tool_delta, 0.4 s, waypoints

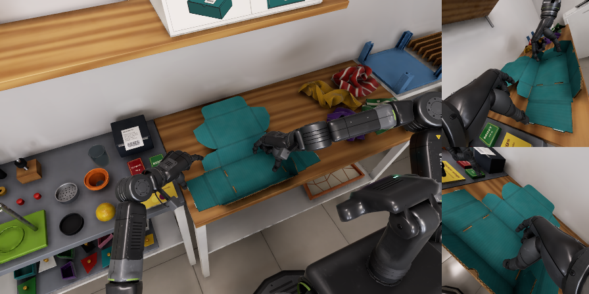R 157 771 514, -13 99 -10, -65 -1 76, 52, tips 15 1 124, 15 92 126, 6 44 75, -10 41 66, -21 39 60. L -77 748 450, 34 89 29, -48 43 -76, 61, tips 15 6 125, 15 -97 126, 6 -44 74, -10 -40 66, -21 -39 60. Base. Camera 833, 1 81 59, 100 -1 0

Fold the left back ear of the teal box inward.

R495500528500500500501t500500500i500500500m500500500r500500500l499500500 L489497523498512478493t500494499i500505499m500500500r499500500l501500500 B500500500
